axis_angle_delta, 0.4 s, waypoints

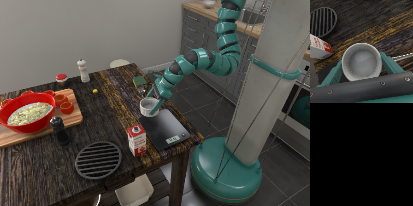R 661 -33 102, 57 -15 -81, -25 -97 0, 88. Camera 978 631 702, -36 -69 -62, -89 46 0

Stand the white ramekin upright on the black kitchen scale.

position: -2.7 5.6 -2.9; rotation: 0.94 -0.14 0.32 0.1; gripper: 8.2
